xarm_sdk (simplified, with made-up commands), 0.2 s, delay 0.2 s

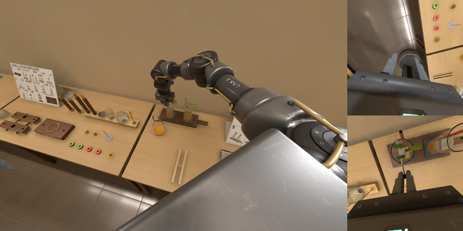R 665 -300 195, 13 -13 -98, -71 -71 0, 8. L 505 394 383, 0 0 -100, 26 -96 0, 42. Base. Head -30 51. Camera 117 -38 834, 54 -31 -78, -50 -87 0
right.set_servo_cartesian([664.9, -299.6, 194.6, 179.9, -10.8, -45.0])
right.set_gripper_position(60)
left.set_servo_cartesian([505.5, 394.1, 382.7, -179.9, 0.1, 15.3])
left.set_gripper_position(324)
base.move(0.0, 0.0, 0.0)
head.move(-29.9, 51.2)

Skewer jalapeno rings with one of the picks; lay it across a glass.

right.set_servo_cartesian([664.5, -300.2, 176.3, 180.0, -11.0, -45.0])
right.set_gripper_position(1)
left.set_servo_cartesian([505.0, 393.9, 383.0, -179.9, 0.1, 15.3])
base.move(0.0, -0.1, 0.0)
